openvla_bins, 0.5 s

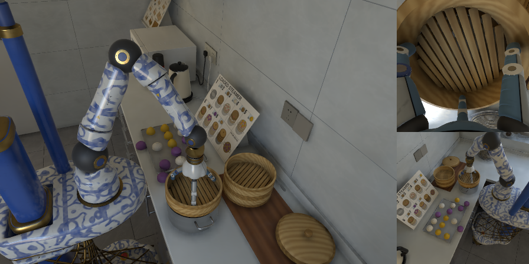R -17 213 1060, -3 79 61, 87 32 -37, 142, tips 0 -94 138, 80 45 143, -79 44 144. Base. Camera 968, 3 -78 -62

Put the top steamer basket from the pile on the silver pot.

130 139 135 125 128 128 255 128 146 142 111 117 147 147 117 148 128 128 128
